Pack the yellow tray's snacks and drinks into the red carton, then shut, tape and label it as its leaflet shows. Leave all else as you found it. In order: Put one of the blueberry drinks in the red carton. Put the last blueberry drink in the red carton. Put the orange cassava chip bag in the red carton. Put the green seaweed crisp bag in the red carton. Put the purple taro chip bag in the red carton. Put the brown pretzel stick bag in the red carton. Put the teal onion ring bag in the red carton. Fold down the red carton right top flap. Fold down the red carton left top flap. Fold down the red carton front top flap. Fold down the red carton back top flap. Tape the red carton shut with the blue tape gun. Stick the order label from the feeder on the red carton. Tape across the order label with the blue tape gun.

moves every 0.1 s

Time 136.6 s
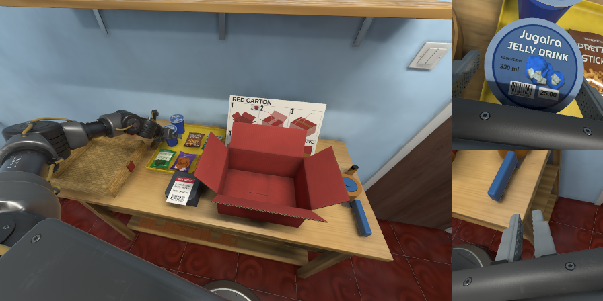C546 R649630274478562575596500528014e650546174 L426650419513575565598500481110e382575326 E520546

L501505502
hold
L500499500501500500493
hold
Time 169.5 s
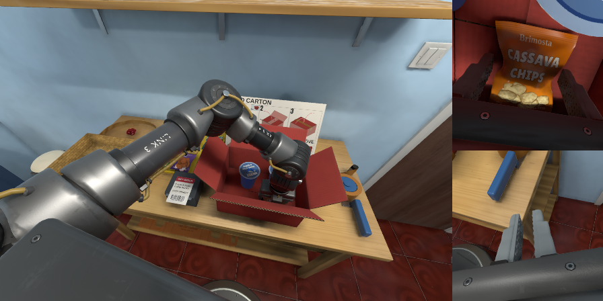C546 R649630274478562575596500528014e650546174 L544657329504599516597500477080e493555332 E520546

hold
hold
hold
L499481499
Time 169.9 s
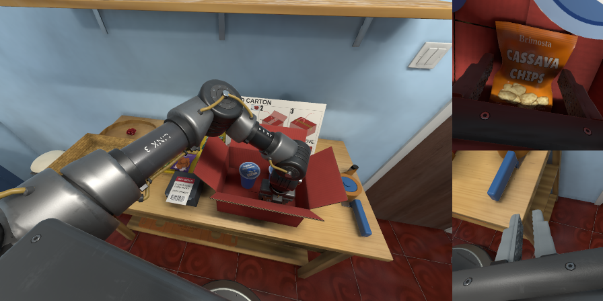C546 R649630274478562575596500528014e650546174 L544657330504599516597500477080e493555332 E520546

L499462498
L498448500501500500500e494458501
L497446502502500500500
L496445504503500500500
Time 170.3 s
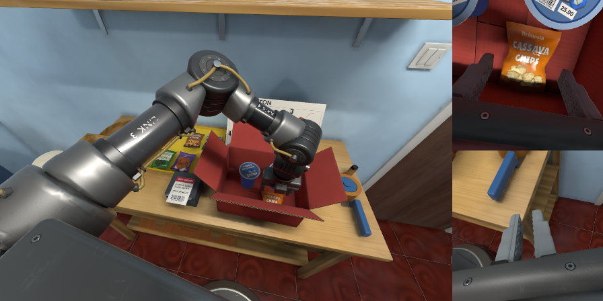C546 R649630274478562575596500528014e650546174 L544637330504598518597500477080e491541333 E520546

L495443506503500499500
L492443508504500499500
L488445510505500499500
L479450513506501499500e475454495
